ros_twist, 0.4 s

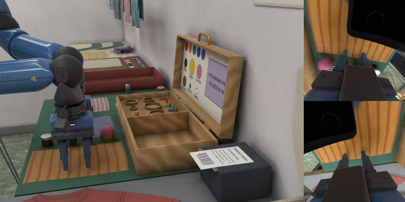R 402 -299 787, 0 0 -100, 100 0 0, 42. L 400 -172 788, 0 0 -100, -100 0 0, 42. Base. Camera 453 -1056 1177, 17 94 -31, 98 -19 -3

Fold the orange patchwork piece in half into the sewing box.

right_twist: {linear: {x: -0.001, y: 0.001, z: -0.036}, angular: {x: 0.00, y: 0.00, z: 0.00}}
right_gripper: {position: 0.042}
left_twist: {linear: {x: 0.000, y: 0.000, z: -0.035}, angular: {x: 0.01, y: 0.00, z: 0.00}}
left_gripper: {position: 0.042}
cmd_vel: {linear: {x: 0.000, y: 0.000}, angular: {z: 0.000}}
